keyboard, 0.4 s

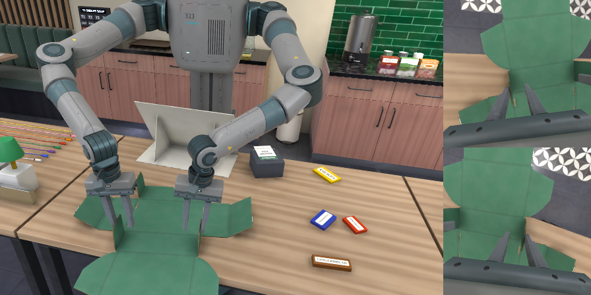R -271 651 693, 10 99 0, -99 10 4, 40. L -58 649 683, -10 99 0, -99 -10 5, 40. Base. Camera 724, 2 48 87, 100 -4 0

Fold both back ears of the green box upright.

R> d30 f23 s1 l9 x1 L> a29 f23 w1 j10 x1
